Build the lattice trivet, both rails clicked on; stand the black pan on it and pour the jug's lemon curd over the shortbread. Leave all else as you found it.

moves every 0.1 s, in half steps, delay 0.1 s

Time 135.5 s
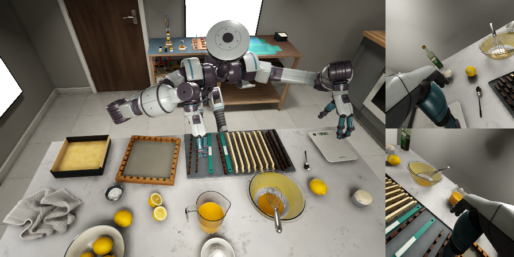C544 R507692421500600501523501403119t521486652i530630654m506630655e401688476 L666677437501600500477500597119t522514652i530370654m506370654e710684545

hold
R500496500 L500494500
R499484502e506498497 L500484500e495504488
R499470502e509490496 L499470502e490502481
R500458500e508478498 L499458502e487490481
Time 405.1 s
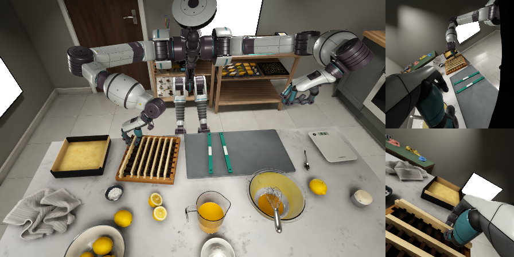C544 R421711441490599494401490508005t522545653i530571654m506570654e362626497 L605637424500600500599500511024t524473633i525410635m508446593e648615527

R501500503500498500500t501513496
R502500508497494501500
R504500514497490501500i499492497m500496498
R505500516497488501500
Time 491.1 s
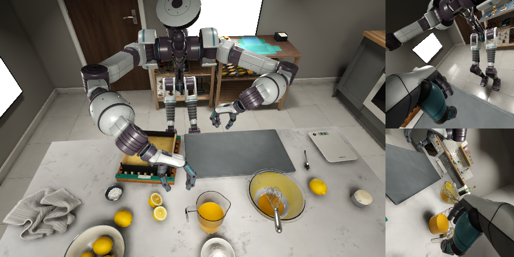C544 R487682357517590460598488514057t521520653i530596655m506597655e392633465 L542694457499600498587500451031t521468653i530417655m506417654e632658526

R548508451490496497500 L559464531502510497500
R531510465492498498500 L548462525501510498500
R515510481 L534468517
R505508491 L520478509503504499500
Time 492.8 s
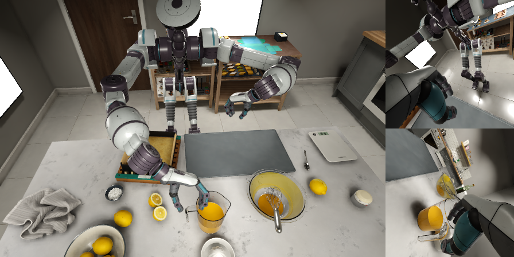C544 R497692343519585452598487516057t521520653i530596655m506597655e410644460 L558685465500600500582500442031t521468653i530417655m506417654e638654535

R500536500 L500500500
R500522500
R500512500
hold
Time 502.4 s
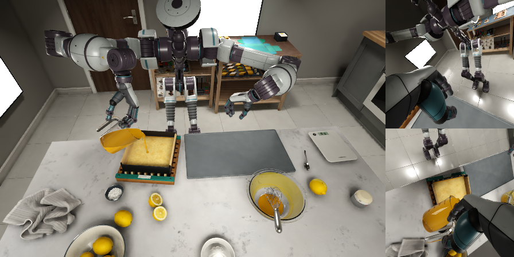C544 R418653420447561440561576523043t522530653i530592654m506594654e342606504 L558685465500600500582500442031t521468653i530417655m506417654e638654535

R518500508497500514500t499531490e526476487
R518500508495500513500
R519502506495500513500
R519502506496500516500
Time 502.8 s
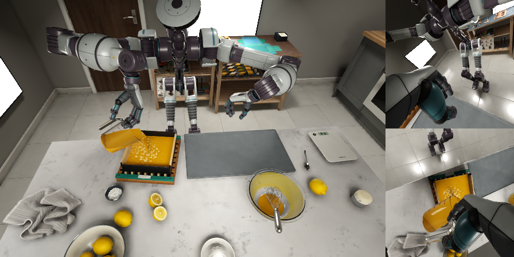C544 R422654421441553439552583520043t522530653i530592654m506594654e347602501 L558685465500600500582500442031t521468653i530417655m506417654e638654535

R520502509496500516500
R520502509495500513500
R519502506495500513500
R518502508496500516500
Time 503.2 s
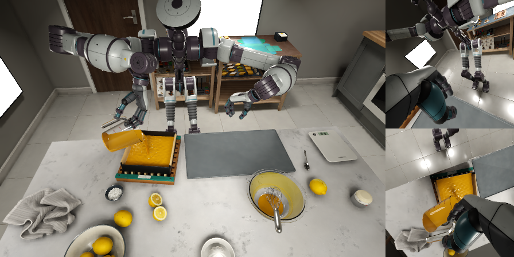C544 R426654422436544437543588518043t522530653i530592654m506594654e353600497 L558685465500600500582500442031t521468653i530417655m506417654e638654535

R521502507496500516500
R521502507496500516500
R519502506495500513500e536480486
R518502508495500513500
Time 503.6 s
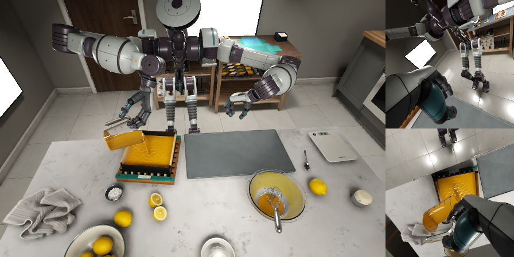C544 R429655423432535436533593515043t522530653i530592654m506594654e359597493 L558684465500600500582500442031t521468653i530417655m506417654e638654535

R520502509496500516500
R521504507496500516500
R521506507497500514500
R519504506495500513500
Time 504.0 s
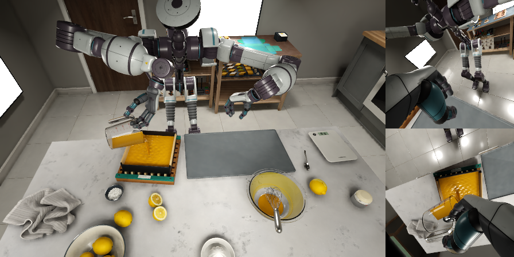C544 R433655425429525435523597512043t521530653i530592654m506594654e367593490 L558684465500600500582500442031t521468653i530417655m506417654e638654535

R519502506494500515500
R519500506496500516500
R519502506497500514500
R519502506495500513500
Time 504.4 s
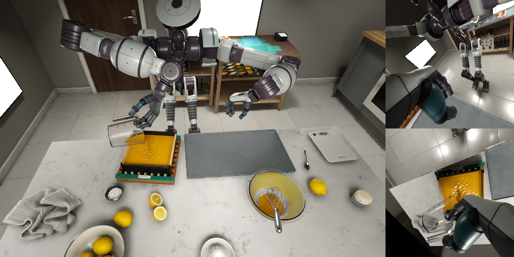C544 R437655426427515434513599508043t521530653i530592654m506594654e375591486 L558684465500600500582500442031t521468653i530417655m506417654e638654535

R519502506495500513500e538486489
R517502507496502511500e542478494
R517500507496500511500e542474498
R515500506497500510500e536482497
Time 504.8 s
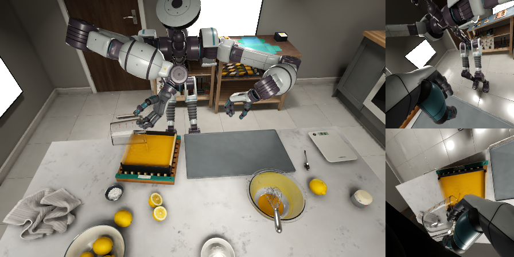C544 R441655427425506434504600505043t521530653i530592654m506594654e383588484 L558684465500600500582500442031t521468653i530417655m506417654e638654535

R513500505497500510500
R510502503498500508500
R508504502498500508500
R508502502499500506500
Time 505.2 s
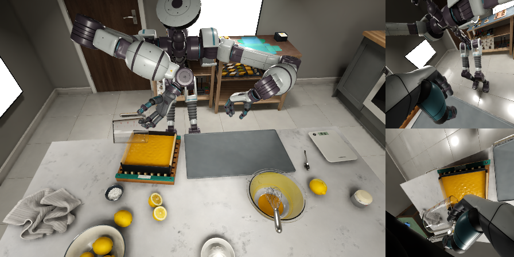C544 R444655428425500433497600503043t521530653i530592654m506594654e390586483 L558684465500600500582500442031t521468653i530417655m506417654e638654535

R510502503499500506500
R508500502499500506500
R506500501499500506500
R503500502497500505500
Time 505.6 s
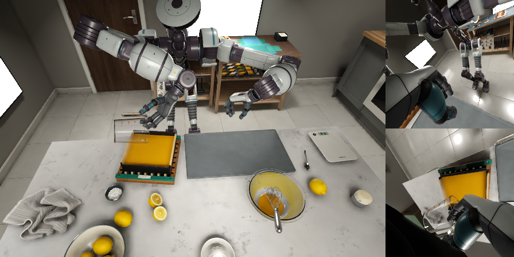C544 R446656428425496433492600502043t521530653i530592654m506594654e393586482 L558684465500600500582500442031t521468653i530417655m506417654e638654535

R503502502
R503500502499500502500
hold
hold
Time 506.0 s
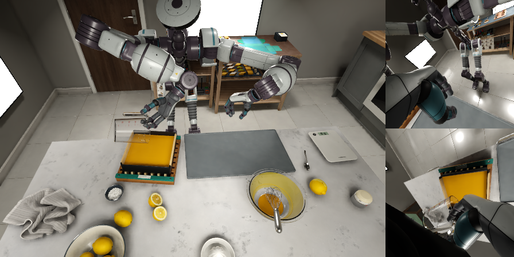C544 R447656429426493434490600501043t521530653i530592654m506594654e395586481 L558684465500600500582500442031t521468653i530417655m506417654e638654535

hold
hold
hold
hold
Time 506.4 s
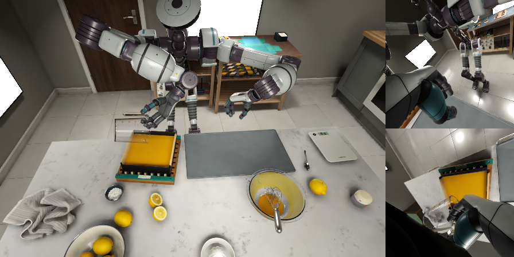C544 R447656429426493434490600501043t521530653i530592654m506594654e395586481 L558684465500600500582500442031t521468653i530417655m506417654e638654535

hold
hold
hold
hold
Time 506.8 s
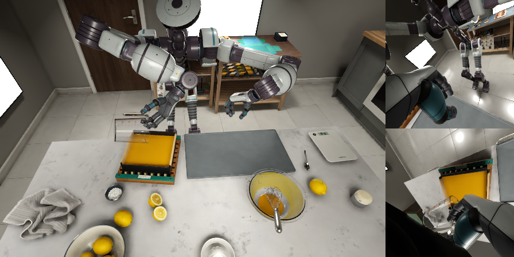C544 R447656429426493434490600501043t521530653i530592654m506594654e395586481 L558684465500600500582500442031t521468653i530417655m506417654e638654535

hold
hold
hold
hold
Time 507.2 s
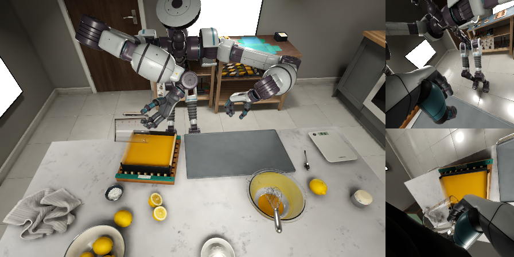C544 R447656429426493434490600501043t521530653i530592654m506594654e395586481 L558684465500600500582500442031t521468653i530417655m506417654e638654535

hold
hold
hold
hold
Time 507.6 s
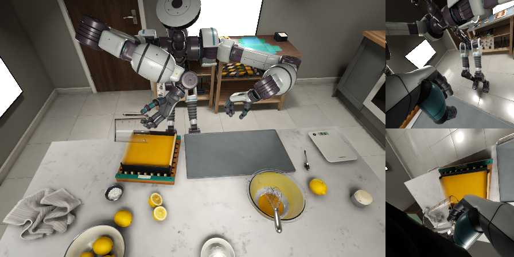C544 R447656429426493434490600501043t521530653i530592654m506594654e395586481 L558684465500600500582500442031t521468653i530417655m506417654e638654535

hold
hold
hold
hold
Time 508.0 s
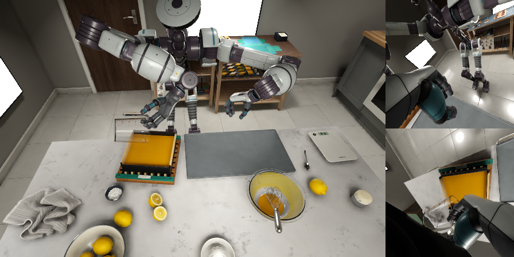C544 R447656429426493434490600501043t521530653i530592654m506594654e395586481 L558684465500600500582500442031t521468653i530417655m506417654e638654535

hold
hold
hold
R489500491502502497500
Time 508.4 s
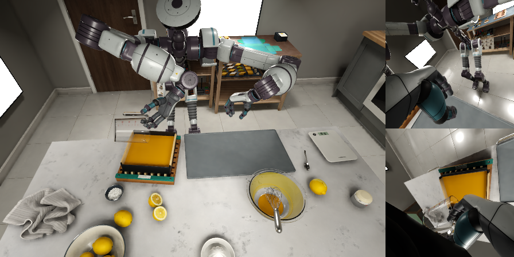C544 R447656429426493434490600501043t521530653i530592654m506594654e395586481 L558684465500600500582500442031t521468653i530417655m506417654e638654535

R475498484506502490500
R461496480509500480500
R452494484509500471500e411512528
R449492485511500465500e400516536
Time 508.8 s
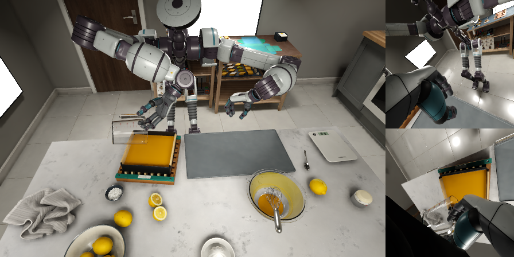C544 R444656426425499434496600504043t521530653i530592654m506594654e387587483 L558685465500600500582500442031t521468653i530417655m506417654e638654535

R449492485511500465500e401522538
R451492486512500466500e404526540
R452490484512500466500e407536539
R454488483511500465500e409558531
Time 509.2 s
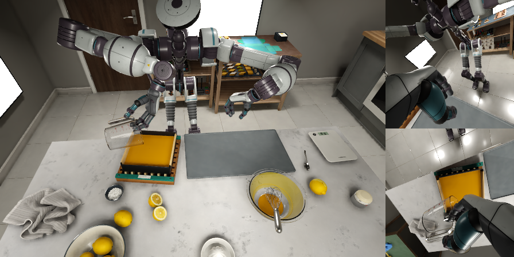C544 R432656423428527436525596513043t521530653i530592654m506594654e367592491 L558684465500600500582500442031t521468653i530417655m506417654e638654535

R452490484511500465500e414566530
R452490484511500465500e425552536
R453490485511500465500e434540541
R458488488511498465500e442538538
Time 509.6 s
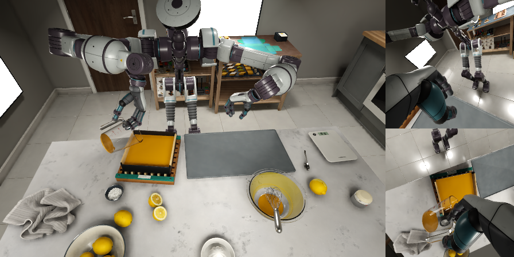C544 R422655420439551439549584521043t521530653i530592654m506594654e349603498 L558684465500600500582500442031t521468653i530417655m506417654e638654535

R460488489511498465500e446536539
R461490487511500465500e453536535
R461494487512500466500e460536530
R466496488512500466500e464536528
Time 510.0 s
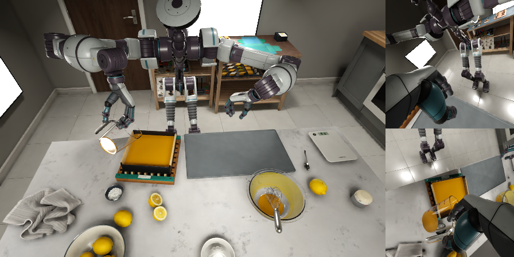C544 R414653418456570444570566527043t521530653i530592654m506594654e337611506 L558684465500600500582500442031t521468653i530417655m506417654e638654535

R471498491510500466500e470530525
R482498495506500478500
R494500499
hold
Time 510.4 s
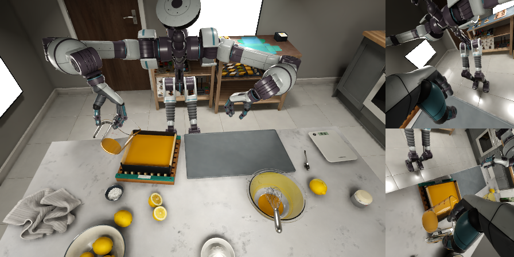C544 R409653416473582449583547531043t521530653i530592654m506594654e331618511 L558684465500600500582500442031t521468653i530417655m506417654e638654535

hold
hold
hold
hold
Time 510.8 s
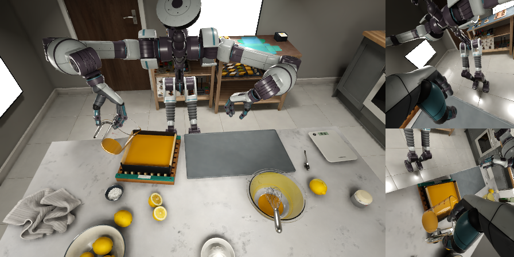C544 R409653416473582449583547531043t521530653i530592654m506594654e331618511 L558685465500600500582500442031t521468653i530417655m506417654e638654535

R500500500
R500500500501500498500
hold
hold
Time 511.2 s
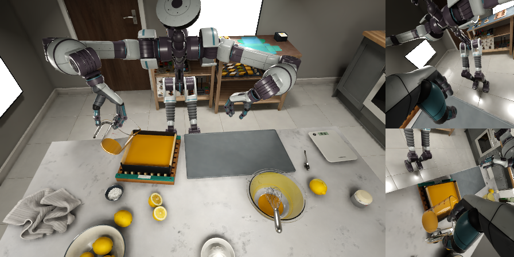C544 R409653416473582449583546531043t521530653i530592654m506594654e331618511 L558684465500600500582500442031t521468653i530417655m506417654e638654535

hold
R505496496501500498500t502531490m500485495
R511494488502502497500
R523492476502502492500
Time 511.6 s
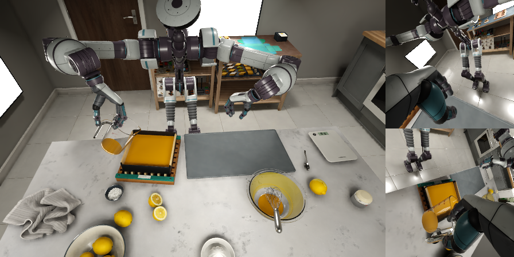C544 R409653415474582450583546532043t521530653i530592654m506594654e331618511 L558684465500600500582500442031t521468653i530417655m506417654e638654535

R533496466503502486500
R543502455506504481500
R551506446506504478500e534500460
R558508441507504476500e538502457
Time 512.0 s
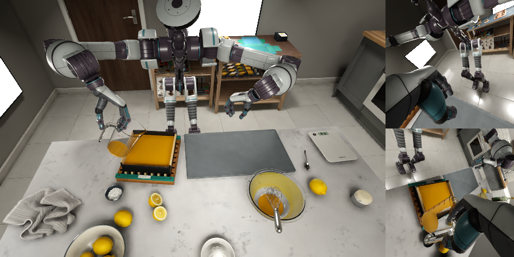C544 R416653409481586453588537531043t521530653i530592654m506594654e336618505 L558684465500600500582500442031t521468653i530417655m506417654e638654535

R561510440505504475500e540510454
R563512441505504475500e539518455
R560514442505506475500e538522457
R562512443506506473500e540522458
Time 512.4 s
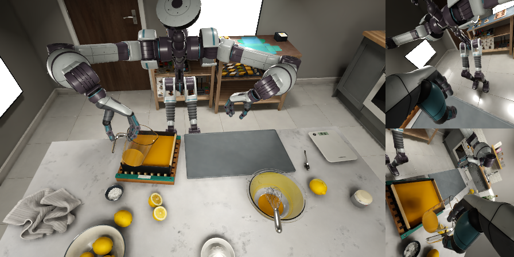C544 R428655398493590457593522530043t521530653i530592654m506594654e345620495 L558684465500600500582500442031t521468653i530417655m506417654e638654535

R563514441504504472500e543524455
R563518441503504474500
R565516442503506474500
R565516445503506474500
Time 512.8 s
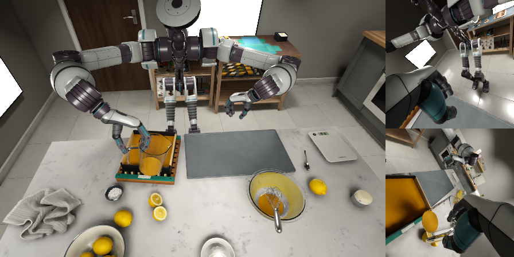C544 R443658383510592462597500526043t521530653i530592654m506594654e354625485 L558684465500600500582500442031t521468653i530417655m506417654e638654535

R567518446503504474500e550532459
R570520445502504480500
R576524446500506488500
R582532447498506495500
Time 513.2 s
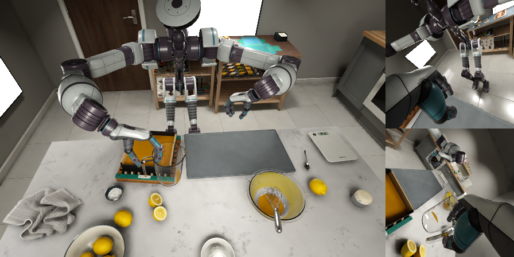C544 R458662372524590464596483522043t521530653i530591654m506594654e366631476 L558684465500600500582500442031t521468653i530417655m506417654e638653535

R584542448499506497500e580516460
R582550447e584520465
R582552447498504499500e590524466
R582554447497506501500e596526467
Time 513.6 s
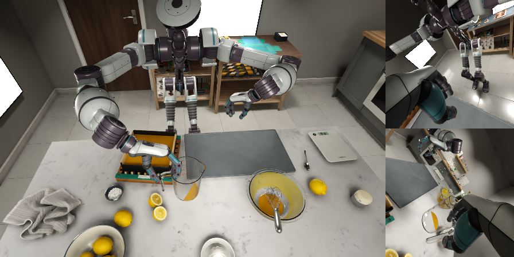C544 R475671360525590464596481519043t521530653i530591654m506594654e383636467 L558684465500600500582500442031t521468653i530417655m506417654e638654535

R579550448497506501500e600526473
R571552455498504499500e600528478
R559554464498504499500t503532490
R542548473
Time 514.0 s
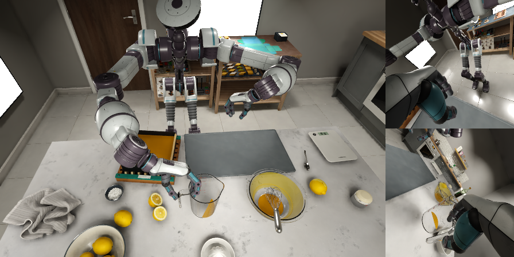C544 R492682349524590463597481516043t521530653i530591654m506594654e405642461 L558685465500600500582500442031t521468653i530417655m506417654e638654535

R526546482
R512532491
R504520497
R500508500
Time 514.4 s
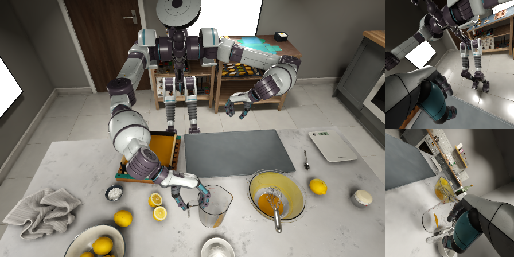C544 R499692345523590462597481515043t521530653i530591654m506594654e417647460 L558685465500600500582500442031t521468653i530417655m506417654e638653535

hold
R500498500500502500500
R500498500
hold
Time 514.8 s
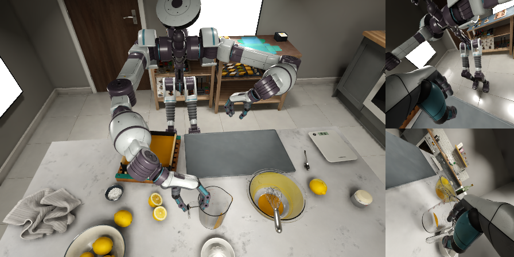C544 R499693345523590462597481514043t521530653i530591654m506594654e417648460 L558684465500600500582500442031t521468653i530417655m506417654e638653535

hold
R495504497499500497500
R493510492
R490514490502500497500
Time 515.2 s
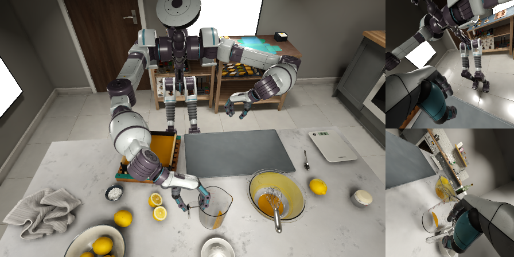C544 R498693344523589461597481514043t521530653i530591654m506594654e416648460 L558684465500600500582500442031t521468653i530417655m506417654e638653535

R494514490
R496518495
R500516500
R498512499
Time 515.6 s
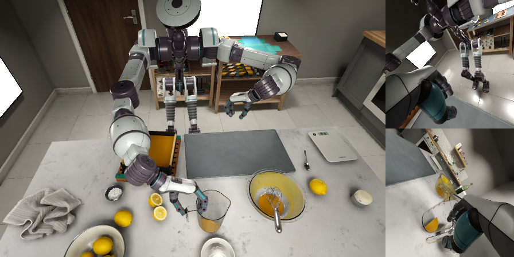C544 R497697342524589462597479514043t521530653i530591654m506594654e420651459 L558685465500600500582500442031t521468653i530417655m506417654e638653535

R500508500
hold
hold
hold
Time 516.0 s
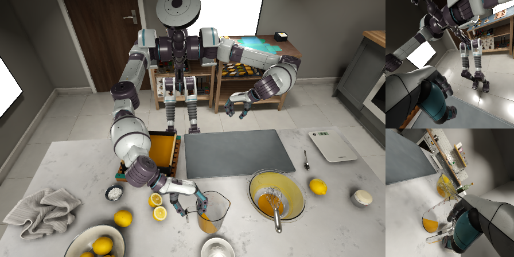C544 R497698343524589462597480514043t521529653i530591654m506594654e420652459 L558684465500600500582500442031t521468653i530417655m506417654e638653535

R501504498t501517496i500491498m500492498
Rt501500500i500499500m500499500
Rt500499500i500501500m500501500
R500504500
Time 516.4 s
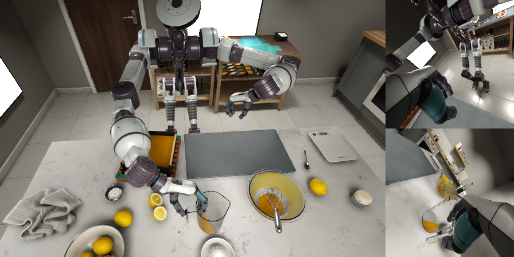C544 R497699342524589462597479514045t521528653i530592654m506594654e420652459 L558684465500600500582500442031t521468653i530417655m506417654e638653535

Rt500501500i500501500m500501500
Rt501500500i500501500m500501500
Rt500496500i500505500m500505500
Rt500488500i500510500m500510500
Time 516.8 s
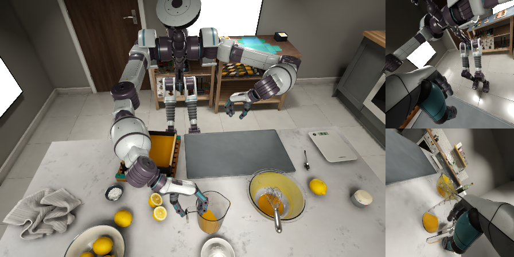C544 R497699342524589462597479514048t521527653i530594654m506596654e420652459 L558684465500600500582500442031t521468653i530417655m506417654e638653535

hold
Rt500493500i500503500m500503500
Rt500498500i500499500m500498500
Ri500497500
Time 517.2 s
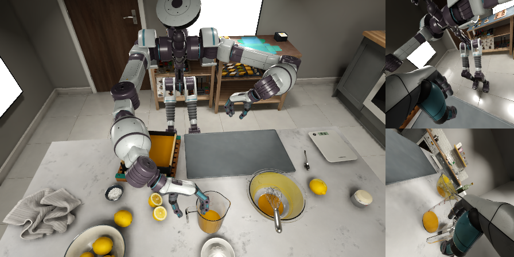C544 R497699342524589462597479514068t521516653i530603654m506605654e420652459 L558684465500600500582500442031t521468653i530417655m506417654e638653535

R500494500m500497500
R500484500m500497500
R500466500
R500446500e498464499
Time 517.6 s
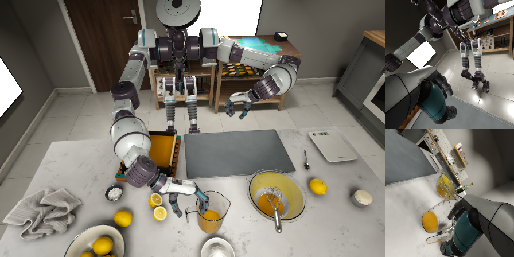C544 R497698342524589462597479514065t521515653i530600654m506601654e420651459 L558684465500600500582500442031t521468653i530417655m506417654e638653535

R499430502t500501500
R498424503
R498428512
R492438527
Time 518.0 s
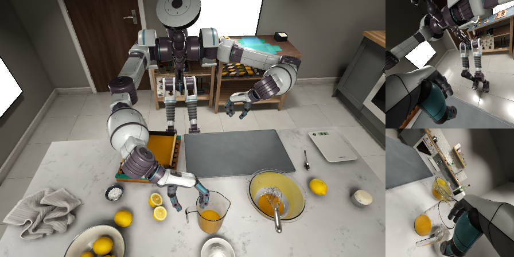C544 R497686343524589462597479514064t521516653i530600654m506600654e419644459 L558684465500600500582500442031t521468653i530417655m506417654e638654535

R483456548e403472514
R475472569e377476523
R474490579e382482526
R475498578e398490527
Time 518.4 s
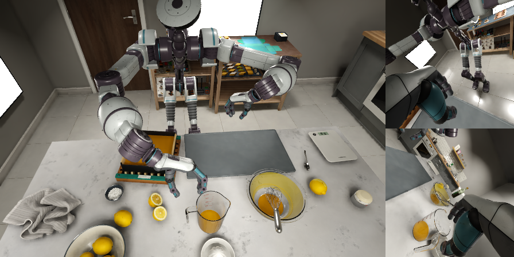C544 R494674352524589462597480513064t521516653i530600654m506600654e401637462 L558685465500600500582500442031t521468653i530417655m506417654e638654535

R484500562e425492524
R489506540
R495500520
hold
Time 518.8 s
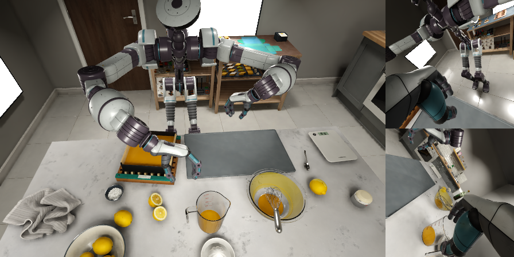C544 R490674365524589462597480513064t521516653i530600654m506600654e384635467 L558684465500600500582500442031t521468653i530417655m506417654e638654535

hold
hold
hold
hold
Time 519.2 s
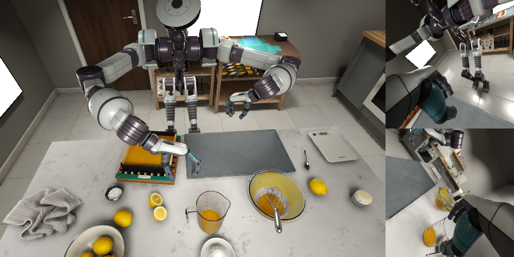C544 R490674366524589462597479513064t521516653i530600654m506600654e383635468 L558684465500600500582500442031t521468653i530417655m506417654e638654535

hold
R501500498
hold
hold
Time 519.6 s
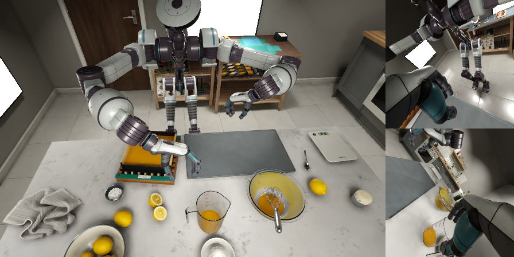C544 R490674366524589462597479514064t521516653i530600654m506600654e383635467 L558684465500600500582500442031t521468653i530417655m506417654e638654535

hold
hold
hold
hold
